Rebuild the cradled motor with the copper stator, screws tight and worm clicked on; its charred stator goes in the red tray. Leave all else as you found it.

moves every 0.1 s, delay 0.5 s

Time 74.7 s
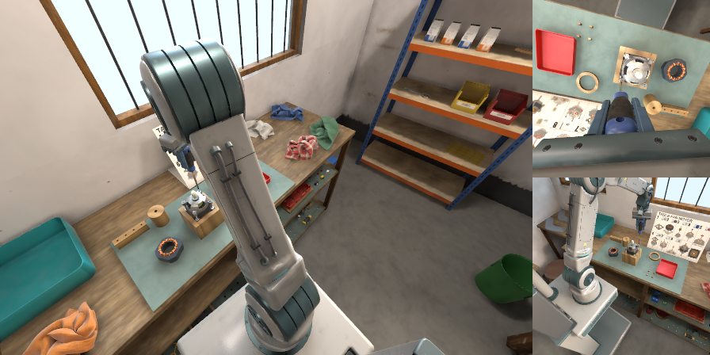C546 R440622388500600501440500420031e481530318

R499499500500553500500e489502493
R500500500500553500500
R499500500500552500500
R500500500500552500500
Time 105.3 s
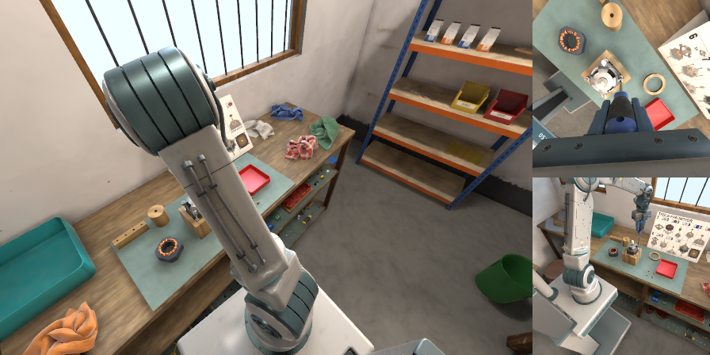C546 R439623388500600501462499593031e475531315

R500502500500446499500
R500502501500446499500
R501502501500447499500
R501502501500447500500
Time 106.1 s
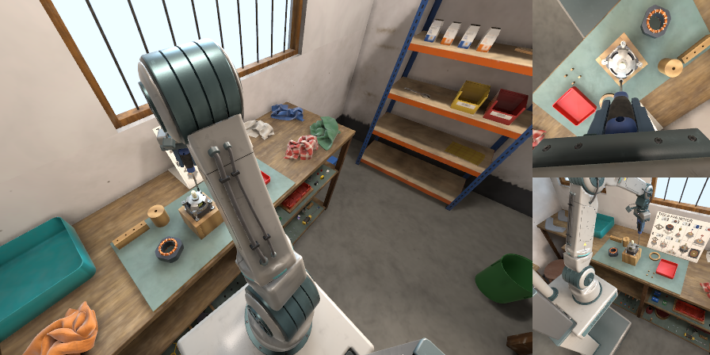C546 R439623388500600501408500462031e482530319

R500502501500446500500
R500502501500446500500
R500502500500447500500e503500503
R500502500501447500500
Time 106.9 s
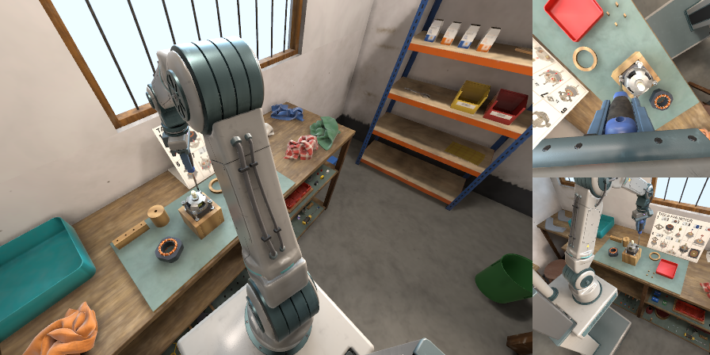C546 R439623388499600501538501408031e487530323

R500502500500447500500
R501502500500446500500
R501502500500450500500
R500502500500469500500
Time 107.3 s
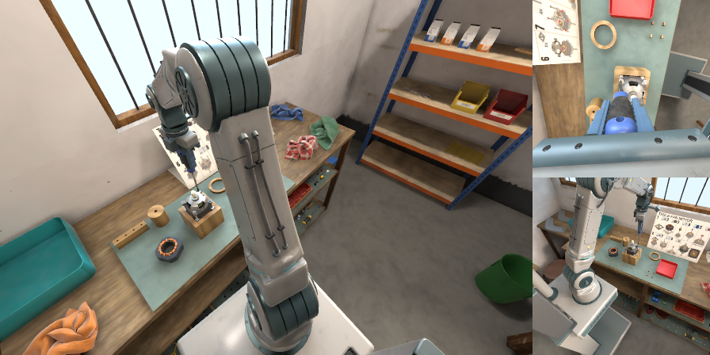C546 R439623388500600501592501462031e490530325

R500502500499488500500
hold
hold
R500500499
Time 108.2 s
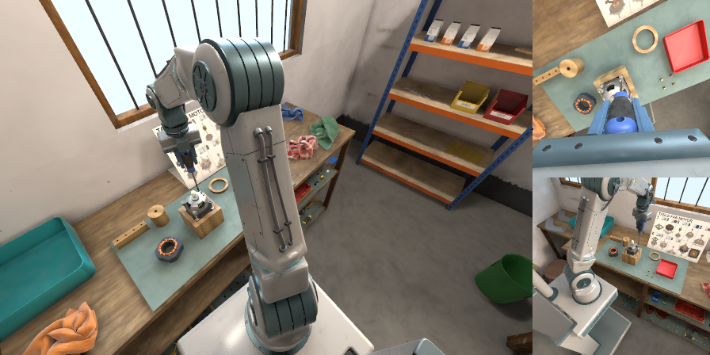C546 R439623388500600501589500546031e493530327

R500491500500552500500
R500491500500555500500
R502492499500555500500
R503494498500555500500
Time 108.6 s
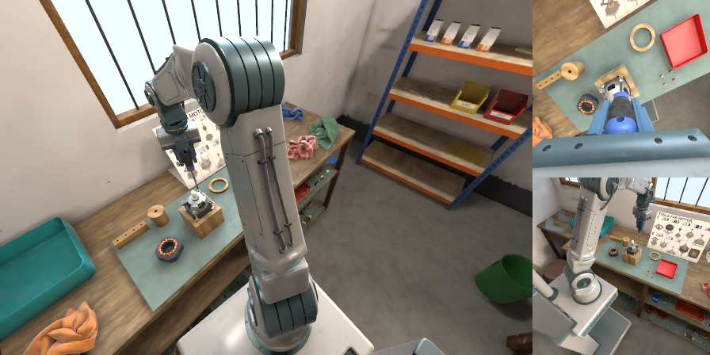C546 R439619388500600501598500518031e493530326

R505497496500555499500
R506499495500555499500
R507499494500555500500
R507499494500556500500
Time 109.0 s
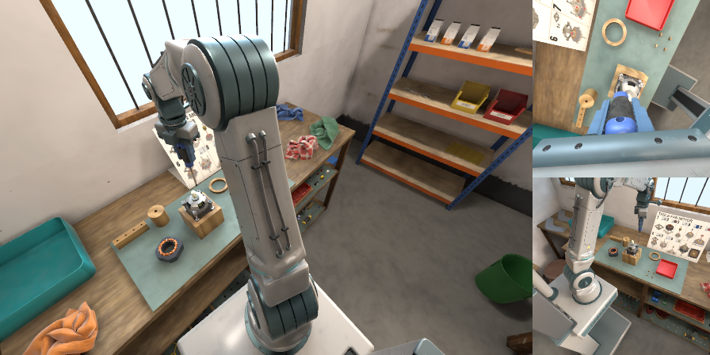C546 R440616387499600501586501449031e491528322

R507500493500556500500
R506500494500555500500
R507499494500555500500
R507500494500555500500
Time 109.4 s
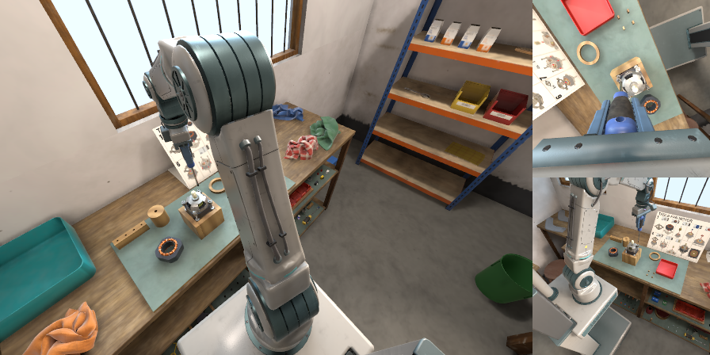C546 R442615385499600501509501400031e490527318

R507500494500555500500
R507500493500556500500
R507499494500556500500
R507500494499555500500
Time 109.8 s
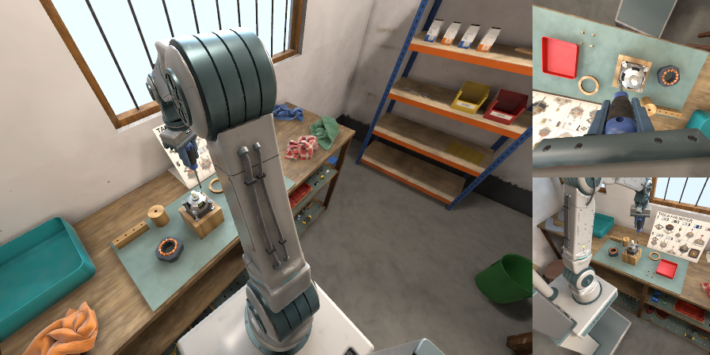C546 R445615383500600501440501420031e491526314

R506500494500555500500
R507500494500555500500
R507500494500555500500
R506501495500556500500
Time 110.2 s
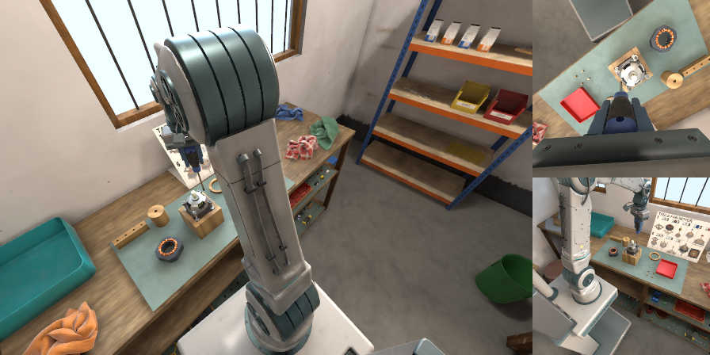C546 R448615380500600501400500501031e491524310

R504503496500556500500
R502505498500555500500
R501507499500555500500
R500509500500555500500
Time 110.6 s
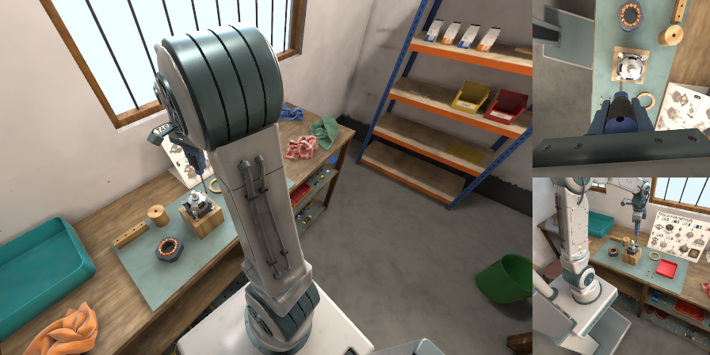C546 R451615377500600501426499567031e492524307

R500509500500553500500
R500508500500549500500
R500505500500538500500
R500503500500524500500
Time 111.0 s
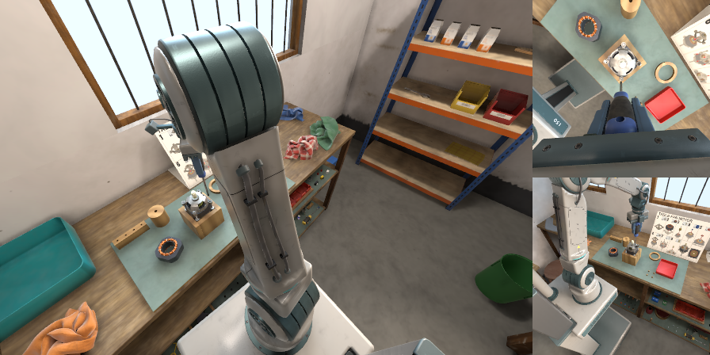C546 R452618376500600500501500600031e491523306

R500502500500512500500
hold
hold
hold
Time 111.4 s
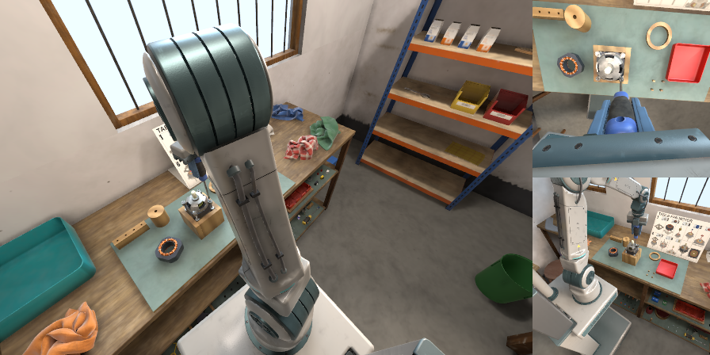C546 R452621376499600500566500575031e489524306

R501502500
R501505500
R501508500
R500508500500496500500
R500505500500477500500
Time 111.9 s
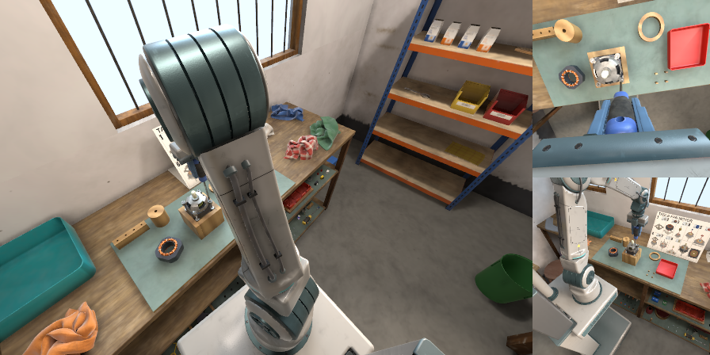C546 R452622376499600500573500568031e489524306

R500504500500457500500
R500504500500447499500
R501503500500444499500
R501503500499444500500
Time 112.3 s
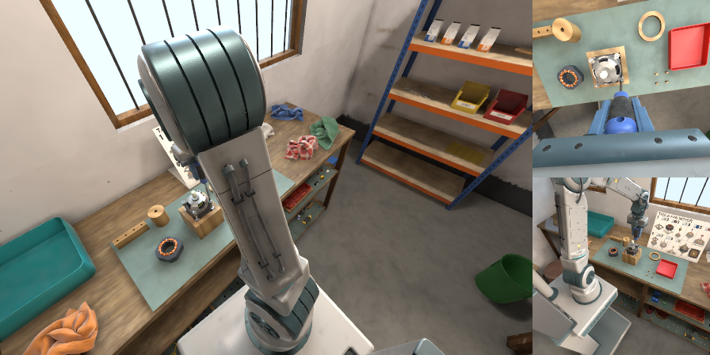C546 R452624376499600501572500570031e488525307

R501503501499445500500
R501504500500445499500
R501504500500448499500
R501504500500468499500
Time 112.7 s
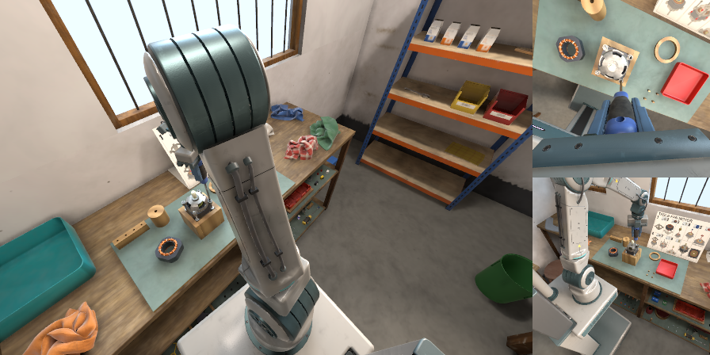C546 R452624377500600501507499600031e489524308

R501504501500488499500
hold
R501504500500500499500
R501504500500497499500
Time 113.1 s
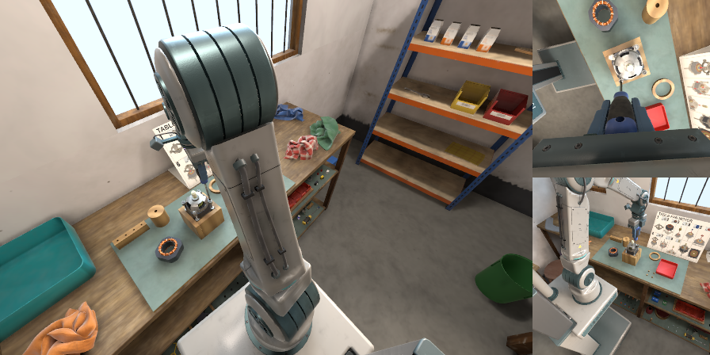C546 R452624377499600501433498574031e491524309

R500503500500478499500
R500503500500457499500
R500503500500447499500
R500503501500445499500
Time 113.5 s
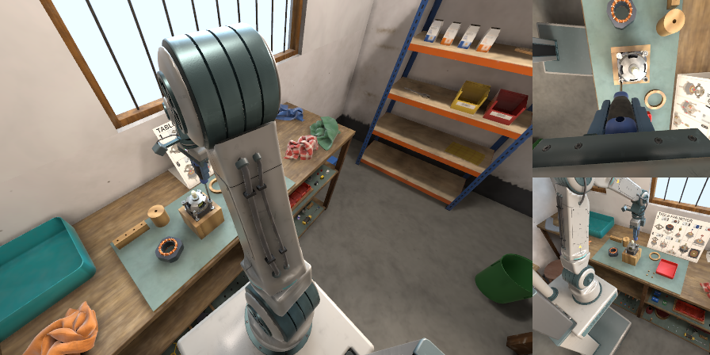C546 R452624377499600501425499567031e491524309

R500503501500445499500
R501503501500445500500
R501503501500445500500
R500503500500445499500
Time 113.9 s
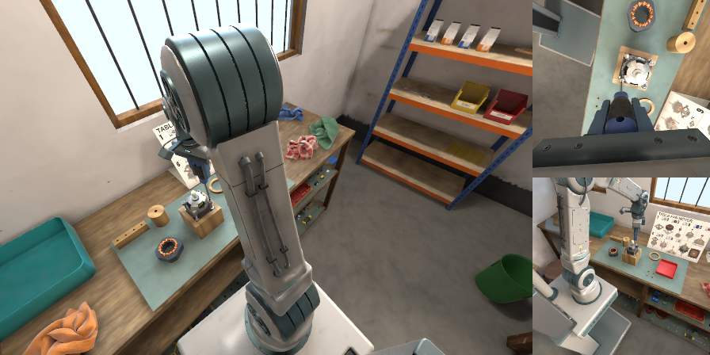C546 R452624376499600501402499520031e492524310

R500503500501445499500
R500503500500445500500
R501502501500445500500
R500502501500445500500
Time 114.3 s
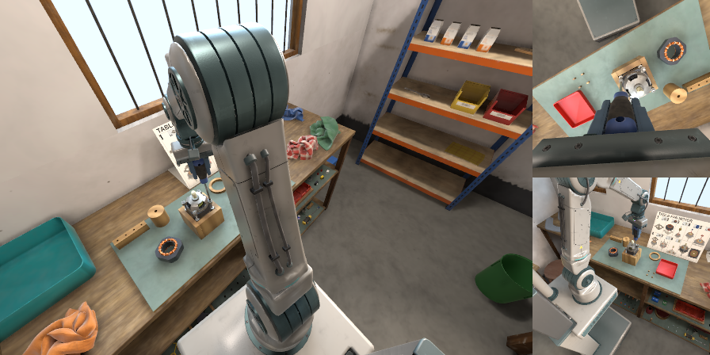C546 R452624377499600501419499441031e493524311

R500502500501445500500
R500502500501445500500
R500502501500445500500
R500502501500445500500
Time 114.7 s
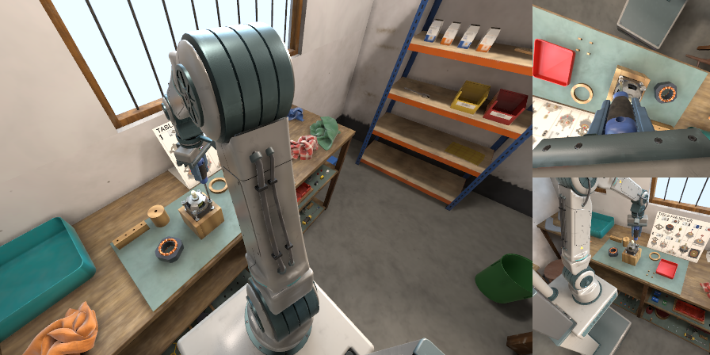C546 R452624376499600501488501401031e495524312

R500502500500445500500
R500501500500449500500
R500498500500468500500
R500494500500492500500
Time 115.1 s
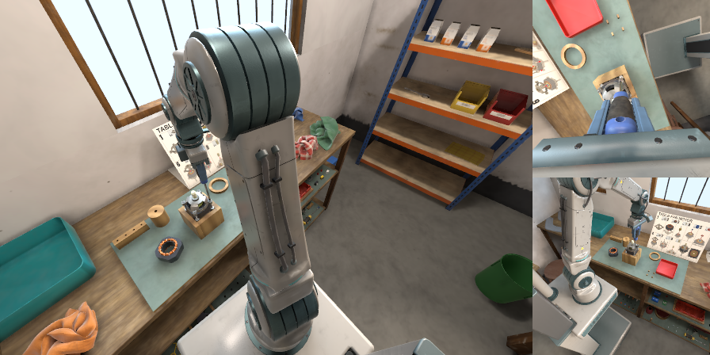C546 R452624376500600500572501431031e496524313

R500494500500520500500
R501497501500542500500
R501500501500551500500
R500500501500552500500
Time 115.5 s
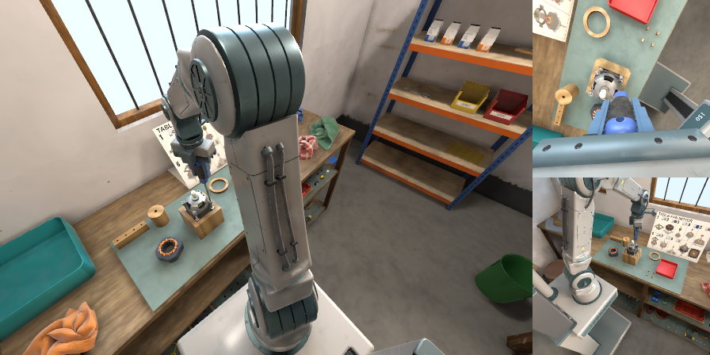C546 R452624376500600501598500481031e498524313

R500500500500553500500
R500500500500553500500
R500499500500553500500
R500499500500553500500
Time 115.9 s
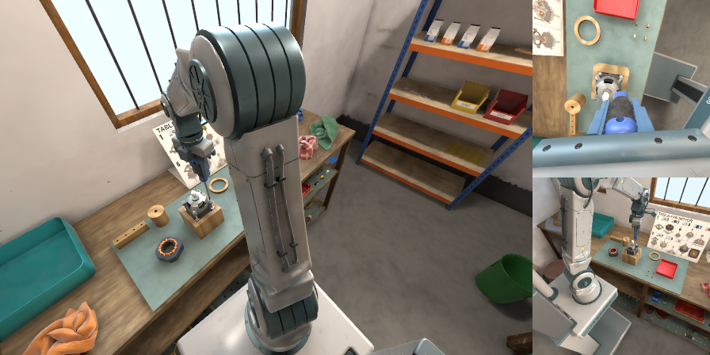C546 R452622376500600501577501436031e497524312

R500500500500553499500
R500500500500552499500
R500500500500552500500
R501500500500553500500
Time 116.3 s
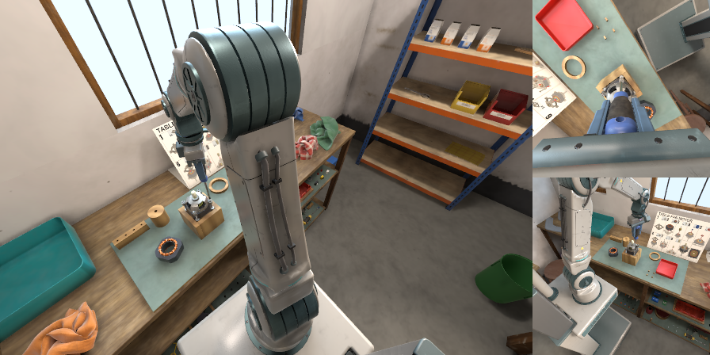C546 R452622377499600501507501400031e496524311

R501500500500553500500
R500500500500553500500
R500500500500553500500
R500499500500553500500
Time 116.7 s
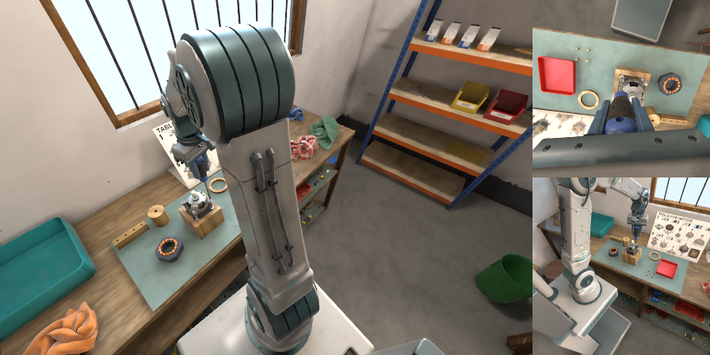C546 R452622377500600501427501432031e494524310

R500499500500553500500
R500500500500553500500
R500500500500553500500
R500500499500553500500
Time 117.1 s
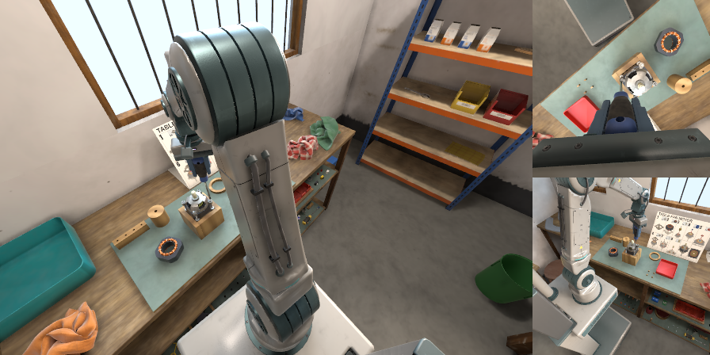C546 R452622377500600501400500495031e493524310

R500500499500553500500
R500499500501553500500
R500500500500553500500
R500501500500549500500
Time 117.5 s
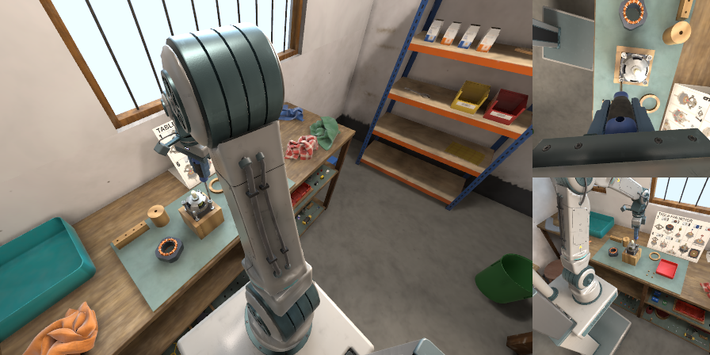C546 R452622377500600500434499575031e492524309

R500504500500530500500
R500507500500511500500
R501505500
hold
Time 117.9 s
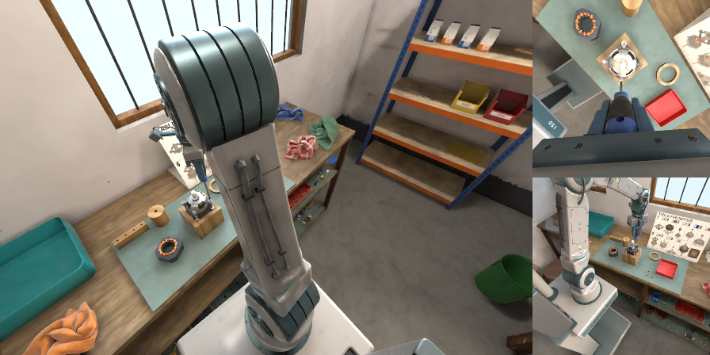C546 R452622376499600501498499600031e491524308

hold
hold
R500502500500477499500
R499502499500455499500
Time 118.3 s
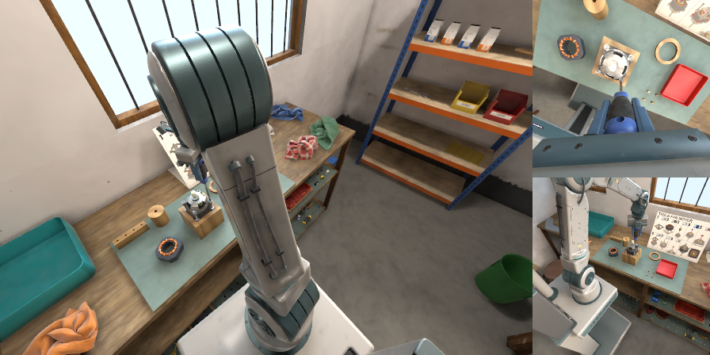C546 R452624377499600501526500597031e489524308

R500502500500447500500
R500502500500446500500
R500502500500446500500
R500502500500446499500
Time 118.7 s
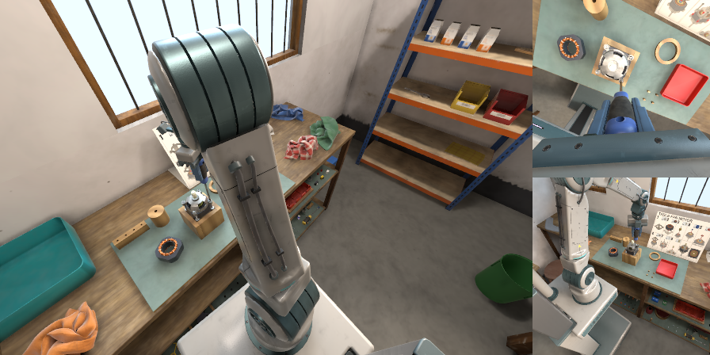C546 R452624377499600501513499599031e490524308

R500502500500446499500
R501502501500446500500
R501502501499446500500
R500502501500446499500
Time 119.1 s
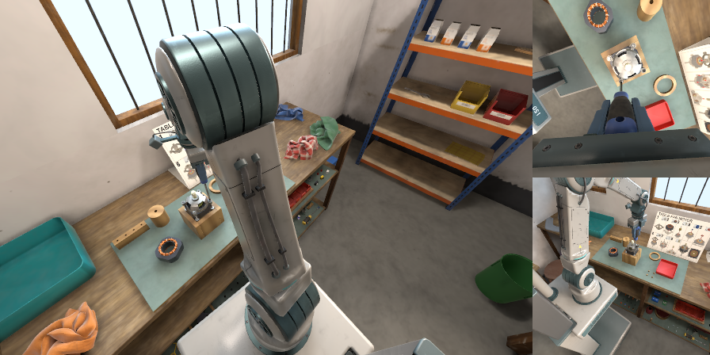C546 R452624376499600501439499579031e491524309

R500502500501446499500
R501502500501446500500
R501502501500446500500
R500502501500446499500
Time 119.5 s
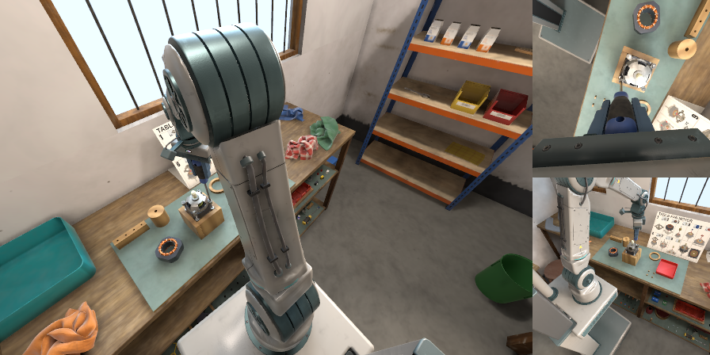C546 R452624377499600501401499511031e493524310

R500502501501446499500
R500502500501446500500
R500502501501445500500
R500502501500445500500
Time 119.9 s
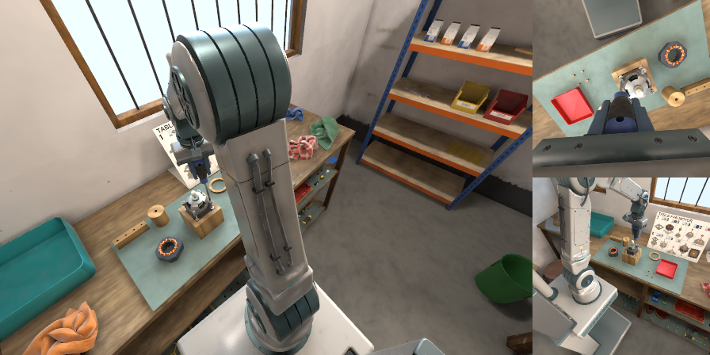C546 R452624377499600501423500437031e494524311

R500502501500446500500
R500502500501446500500
R500502500501446500500
R500502500501446500500
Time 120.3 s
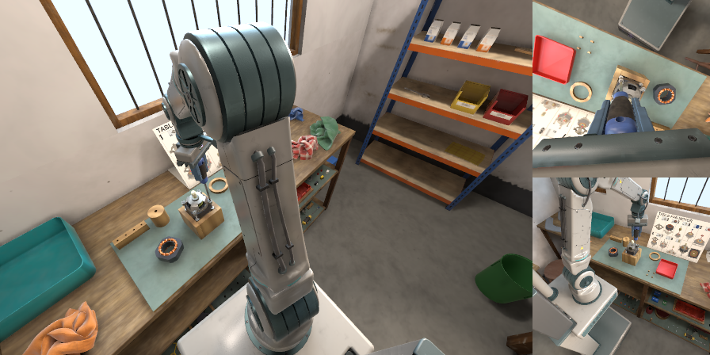C546 R452624377499600501502501400031e495524312

R500502501500446500500
R500501501500449500500
R500497500500468500500
R500494500500492501500
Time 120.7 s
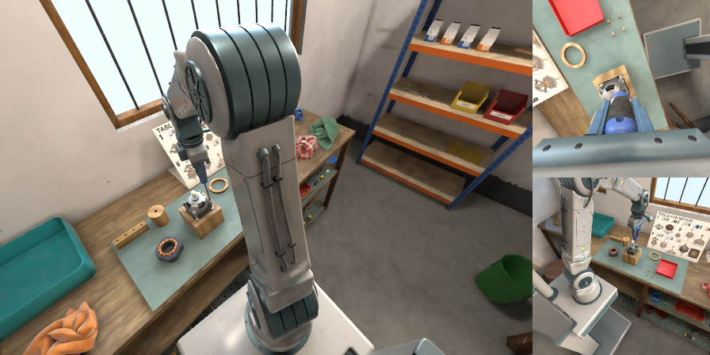C546 R452624376500600501566501425031e497524313

R500494500500520501500
R501498501500541500500
R500500501500551499500
R500500501500553499500
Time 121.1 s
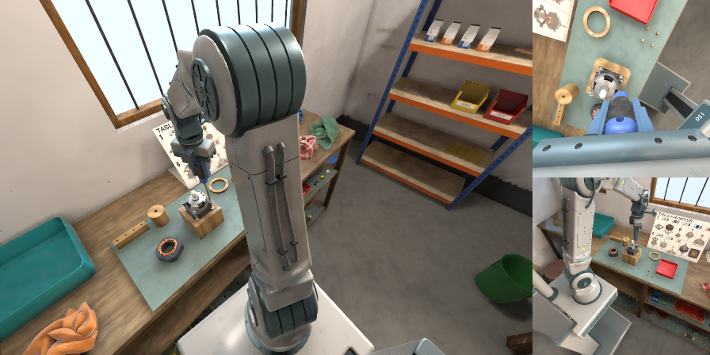C546 R452623376500600501598500481031e498524313

R500499500500553500500
R500500500500553500500
R501500500500553500500
R500500500500552500500
